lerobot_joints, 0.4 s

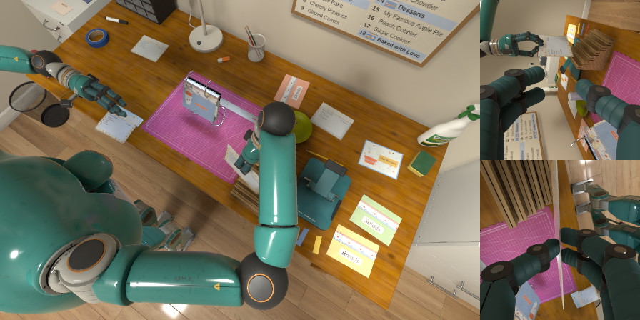R joints 74 82 -50 96 -69 104 48, 408 -346 310, -19 16 -97, -96 20 22, 0, tips 0 -7 145, 12 6 147, -12 6 146. L joints 56 83 -49 134 -35 26 124, 335 57 353, 7 -96 -28, -10 28 -96, 30, tips 0 24 145, 12 -23 147, -12 -23 146. Torso joints 484. Base. Camera 218 -458 948, 28 20 -94, 55 -83 -1
{"right_j1.pos": 74.2, "right_j2.pos": 82.0, "right_j3.pos": -50.1, "right_j4.pos": 95.8, "right_j5.pos": -68.9, "right_j6.pos": 104.4, "right_j7.pos": 47.8, "right_grip.pos": 0, "right_thumb_x.pos": 0.0, "right_thumb_y.pos": -7.2, "right_thumb_z.pos": 144.7, "right_index_x.pos": 11.5, "right_index_y.pos": 6.3, "right_index_z.pos": 146.6, "right_middle_x.pos": -11.5, "right_middle_y.pos": 6.2, "right_middle_z.pos": 146.2, "left_j1.pos": 56.0, "left_j2.pos": 83.4, "left_j3.pos": -49.0, "left_j4.pos": 133.6, "left_j5.pos": -34.8, "left_j6.pos": 25.8, "left_j7.pos": 123.6, "left_grip.pos": 24, "left_thumb_x.pos": 0.0, "left_thumb_y.pos": 24.0, "left_thumb_z.pos": 145.3, "left_index_x.pos": 11.5, "left_index_y.pos": -22.9, "left_index_z.pos": 146.8, "left_middle_x.pos": -11.5, "left_middle_y.pos": -22.7, "left_middle_z.pos": 146.2, "t1.pos": 484.0, "forward.pos": 0.0, "left.pos": 0.0, "turn_left.pos": 0.0}

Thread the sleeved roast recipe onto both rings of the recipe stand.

{"right_j1.pos": 73.0, "right_j2.pos": 74.3, "right_j3.pos": -50.3, "right_j4.pos": 90.0, "right_j5.pos": -53.4, "right_j6.pos": 100.8, "right_j7.pos": 69.1, "right_grip.pos": 0, "right_thumb_x.pos": 0.0, "right_thumb_y.pos": 1.5, "right_thumb_z.pos": 140.7, "right_index_x.pos": 11.5, "right_index_y.pos": -1.2, "right_index_z.pos": 143.5, "right_middle_x.pos": -11.5, "right_middle_y.pos": -1.4, "right_middle_z.pos": 143.2, "left_j1.pos": 56.1, "left_j2.pos": 83.4, "left_j3.pos": -49.0, "left_j4.pos": 133.6, "left_j5.pos": -34.8, "left_j6.pos": 25.9, "left_j7.pos": 123.6, "left_grip.pos": 24, "left_thumb_x.pos": 0.0, "left_thumb_y.pos": 23.5, "left_thumb_z.pos": 145.2, "left_index_x.pos": 11.5, "left_index_y.pos": -23.4, "left_index_z.pos": 146.8, "left_middle_x.pos": -11.5, "left_middle_y.pos": -22.8, "left_middle_z.pos": 146.1, "t1.pos": 484.1, "forward.pos": 0.0, "left.pos": 0.0, "turn_left.pos": 0.0}
